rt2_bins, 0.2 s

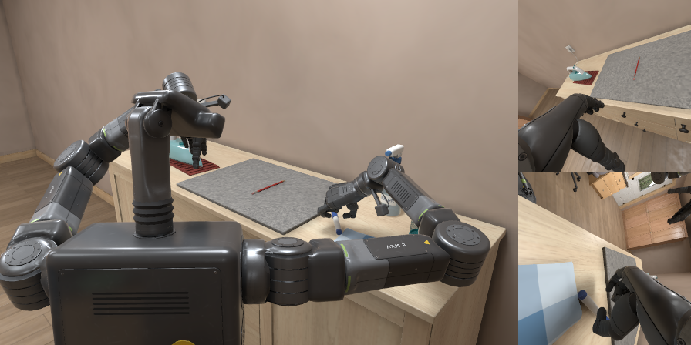R 513 -400 42, 50 -3 -86, 6 100 0, 18, tips 17 24 107, 17 70 108, 6 43 74, -10 40 66, -21 39 60. L 504 -8 237, 0 0 -100, -100 0 0, 96, tips 15 12 123, 21 -106 124, 4 -106 125, -13 -107 122, -28 -104 102. Camera -501 -185 566, 94 1 -35, 1 -100 -2

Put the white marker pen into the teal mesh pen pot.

0 130 127 126 128 128 128 206 128 128 128 128 128 128 128 128 128 128 128 128 128 128 128 128 128 128 128 128 128 0 128 128 128 128 128 128 128 128 128 128 128 128 128 128 128
